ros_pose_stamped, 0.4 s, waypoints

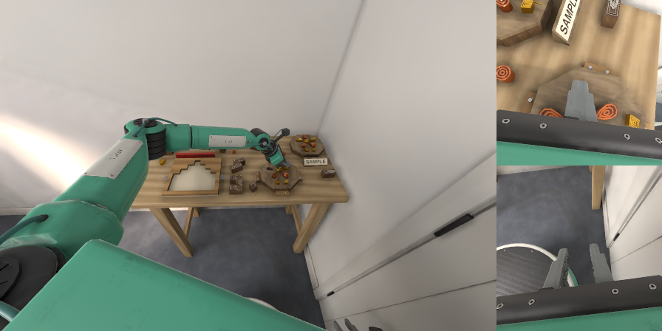R 255 -263 627, 59 26 -76, 43 -90 2, 30. L 718 28 858, 29 -61 -74, -90 -43 0, 0. Base. Head 18 45. Camera 126 25 1417, 67 22 -71, 31 -95 0
right_pose: {position: {x: 0.2554, y: -0.2634, z: 0.6271}, orientation: {x: -0.915, y: -0.210, z: -0.339, w: 0.067}}
right_gripper: {position: 0.0296}
left_pose: {position: {x: 0.7180, y: 0.0277, z: 0.8583}, orientation: {x: 0.790, y: -0.496, z: 0.306, w: 0.192}}
left_gripper: {position: 0.0000}
base: {forward: 0.0000, left: 0.0000, turn_left: 0.000}
head: {pan: 0.312, tilt: 0.790}

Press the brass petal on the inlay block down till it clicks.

right_pose: {position: {x: 0.2570, y: -0.2635, z: 0.6268}, orientation: {x: -0.915, y: -0.210, z: -0.338, w: 0.067}}
left_pose: {position: {x: 0.7185, y: 0.0285, z: 0.8799}, orientation: {x: 0.793, y: -0.498, z: 0.295, w: 0.188}}
base: {forward: 0.0001, left: -0.0001, turn_left: 0.000}
head: {pan: 0.310, tilt: 0.788}
